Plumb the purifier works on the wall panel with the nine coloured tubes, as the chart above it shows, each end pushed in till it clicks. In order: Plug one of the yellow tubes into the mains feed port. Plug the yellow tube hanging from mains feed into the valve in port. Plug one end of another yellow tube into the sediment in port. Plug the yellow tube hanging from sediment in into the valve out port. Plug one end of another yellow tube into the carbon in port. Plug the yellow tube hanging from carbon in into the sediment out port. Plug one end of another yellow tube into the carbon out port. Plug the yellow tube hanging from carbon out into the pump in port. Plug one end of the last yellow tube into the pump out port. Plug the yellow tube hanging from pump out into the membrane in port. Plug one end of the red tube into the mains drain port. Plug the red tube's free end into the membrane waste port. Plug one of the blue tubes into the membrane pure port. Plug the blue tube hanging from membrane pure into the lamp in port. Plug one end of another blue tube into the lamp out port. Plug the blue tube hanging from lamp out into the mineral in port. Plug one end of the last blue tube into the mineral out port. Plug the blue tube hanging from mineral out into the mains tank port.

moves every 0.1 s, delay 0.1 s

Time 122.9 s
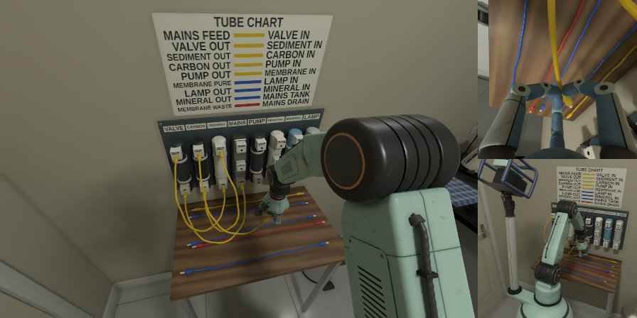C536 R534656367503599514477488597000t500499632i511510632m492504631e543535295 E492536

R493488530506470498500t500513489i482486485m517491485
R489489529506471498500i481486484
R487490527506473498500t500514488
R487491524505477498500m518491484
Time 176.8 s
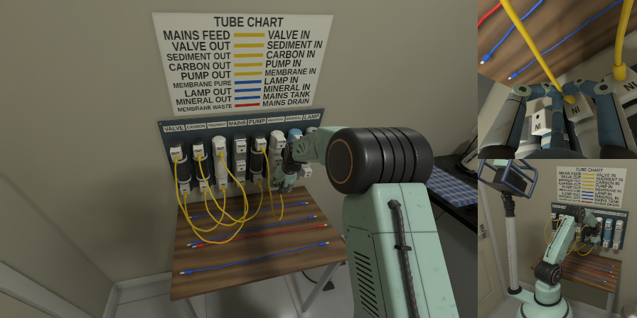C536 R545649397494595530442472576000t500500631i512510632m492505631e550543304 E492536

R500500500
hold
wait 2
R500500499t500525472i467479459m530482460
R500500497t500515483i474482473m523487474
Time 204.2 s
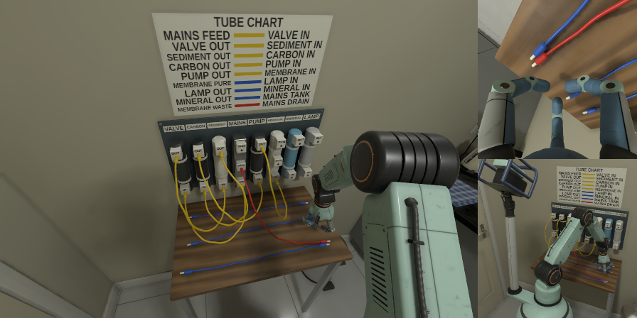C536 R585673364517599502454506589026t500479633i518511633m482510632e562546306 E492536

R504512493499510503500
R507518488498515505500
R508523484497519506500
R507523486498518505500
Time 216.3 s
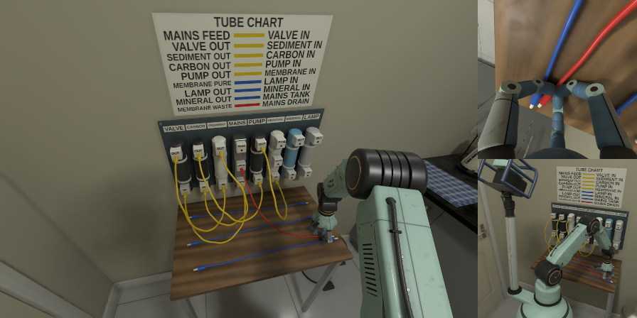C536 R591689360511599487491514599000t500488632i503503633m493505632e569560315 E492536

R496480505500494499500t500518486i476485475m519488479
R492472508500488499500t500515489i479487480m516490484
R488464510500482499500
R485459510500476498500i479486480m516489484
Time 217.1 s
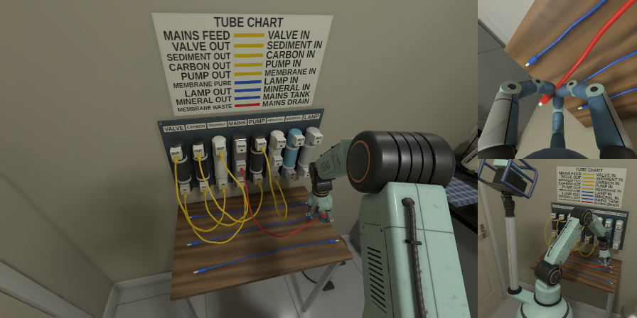C536 R581660368520598496441515580001t500488633i503503633m493505632e558541302 E492536

R477457509501470498500t500525478i470481461m526483467
R474459510500470498500t500527475i468480455m528482462
R471461511500469498500t500528471i467479449m529482456
R469464513500469498500
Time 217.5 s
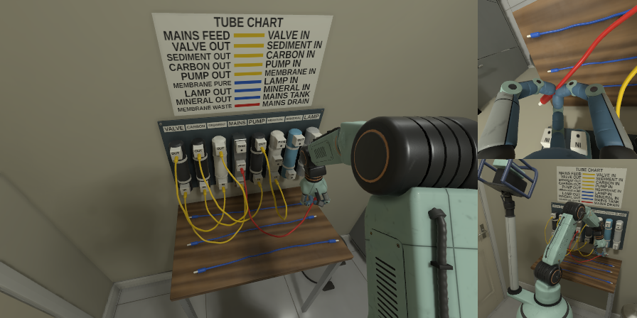C536 R570642372522597507412516545000t500489633i503503633m494505632e552533293 E492536

R467468515500470498500t500528472
R464475519501471498500i467479450
R464481522501472498500m529482456
R467487523500476498500
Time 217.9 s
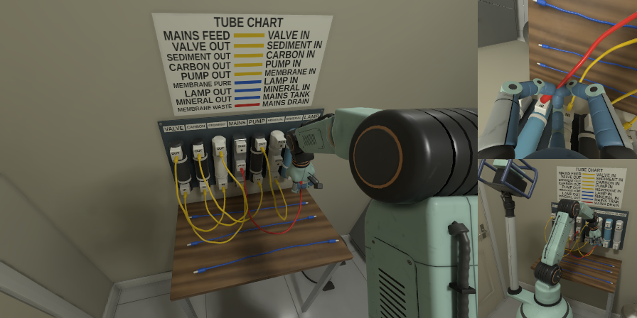C536 R555629380520596518402520502000t500489633i503503633m494505632e547531290 E492536

R473493522500482499500
R480497519501489500500t500526475i468480455m528482461
R488499513501495500500t500524479i470481462m526484467
R495501506500498500500t500521482i473483468m523485473
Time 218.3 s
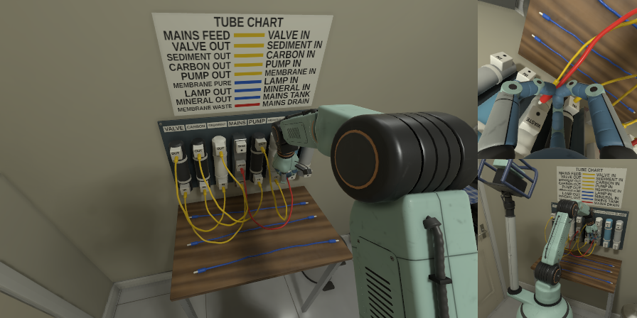C536 R545626388517596522404521480000t500489633i503503633m494505632e544534294 E492536

R499501502t500518486i476484475m520487479
Rt500516488i479486479m517489483
hold
hold
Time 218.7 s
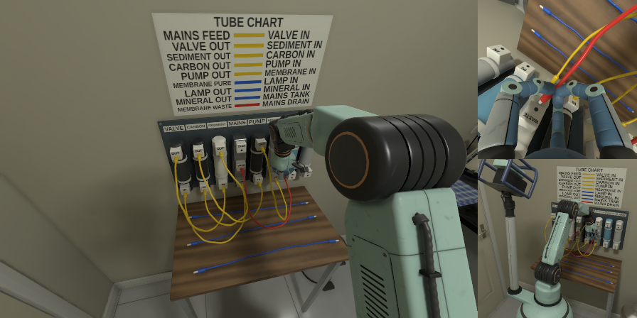C536 R544626389516596522405521478001t500488634i503504634m493505633e544534295 E492536

hold
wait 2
R500496504502495500500
R500494508503491501500
R500495508502493501500
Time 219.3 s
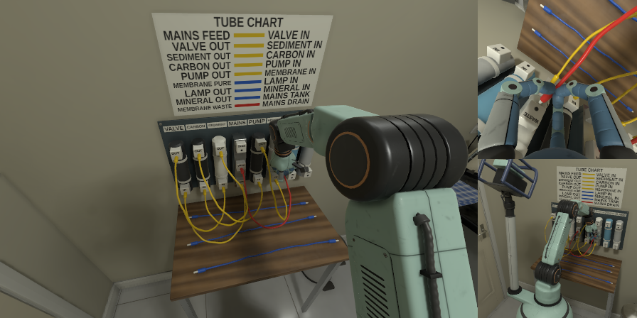C536 R544625391515596525406521474001t500488634i503504634m493505633e545534294 E492536

R499499507
R498500508
R498500508
R499500508
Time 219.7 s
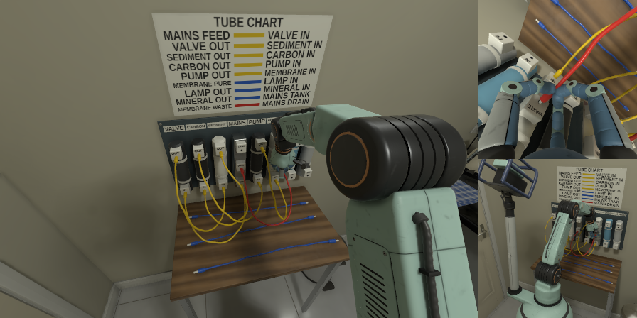C536 R543624394513596526407521471001t500488634i503504634m493505633e545536296 E492536

R498500510t500518486i477485476m519488480
R497500513t500521483i474483471m522486475
R497501513t500523480i472482465m524484470
R497499515t500525476i470481459m526483465
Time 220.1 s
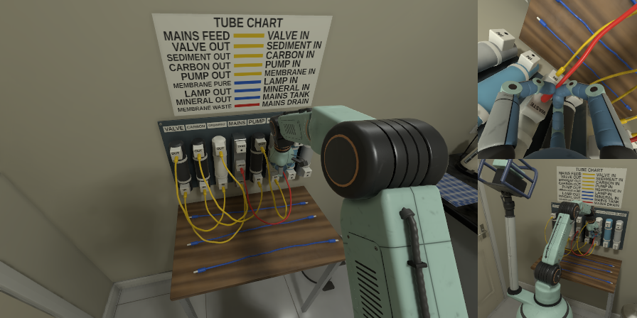C536 R543625397514596525407521471001t500488633i503504634m494505633e544538299 E492536

R496500517t500527474i468480454m528482460
R497500514t500529470i467479448m530481455
R497499513t500529471i467479449
R497499508
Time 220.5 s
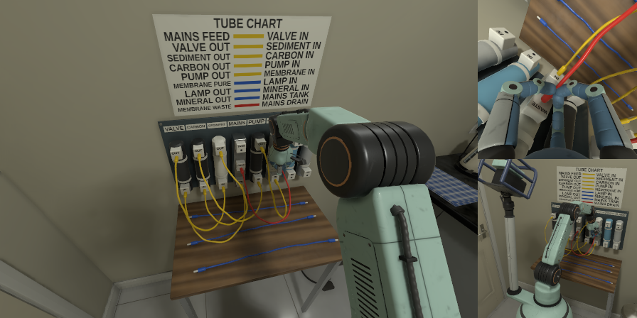C536 R543625399514596525407521471000t500489633i503504633m494506633e544539302 E492536

R498500503
R499500499
R500499497
R500499497
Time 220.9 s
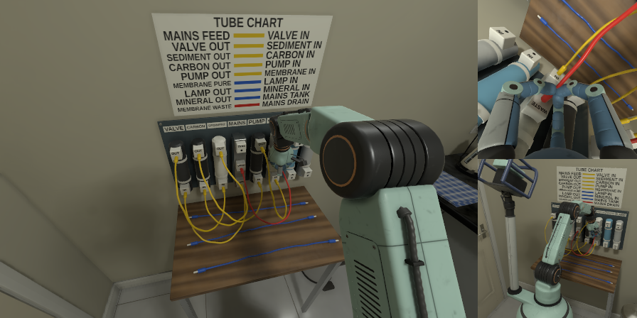C536 R543625397513595526407521471000t500489633i503504633m494505633e544537298 E492536

hold
hold
R500499499
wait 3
Rt500527473i468480453m529482458
R500500497t500517484i479486473m519487475
R500500496t500499497i502499494m500499494
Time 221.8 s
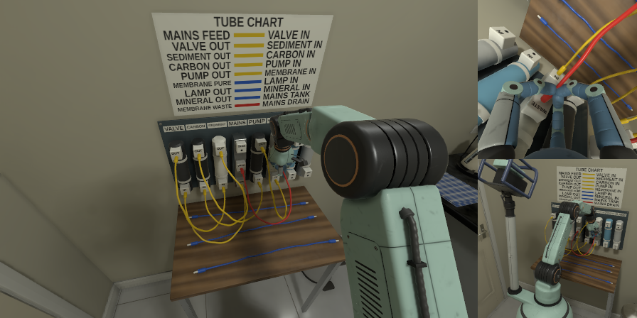C536 R543625397513596526407521471000t500490633i503504634m494505633e545537298 E492536

Rt500490500i515506499m489505500
R500499497t500490500i517507499m489505500
Rt500490500i517507501
Rt500497500i506503501
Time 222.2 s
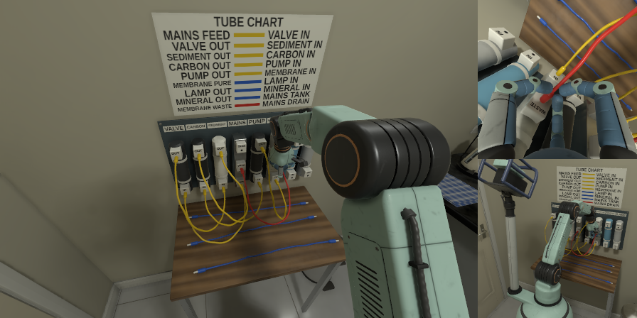C536 R543624396513596526407521471021t500480633i516509632m485509632e545537297 E492536

hold
Rt500502500i498499501
hold
R500500499i499500500
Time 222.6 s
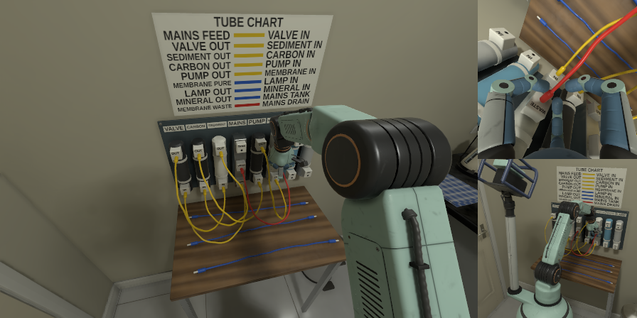C536 R543624396513596526407521471026t500479632i519510633m482510632e545537297 E492536

R500499497
R501496494
R501492489
R502489483500502500500
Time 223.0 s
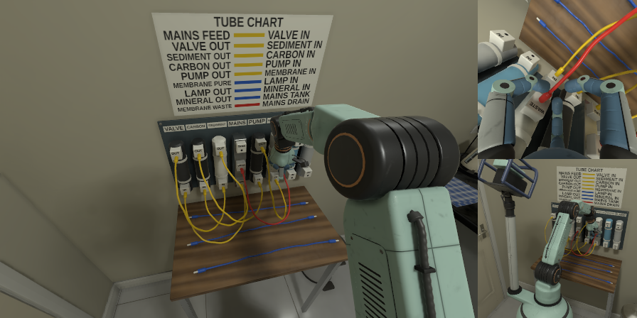C536 R543623393513596526407521471026t500479632i518511632m482510632e545534294 E492536

R505488476501506501500
R509487471501510502500
R515488469502516504500
R520490471502523505500
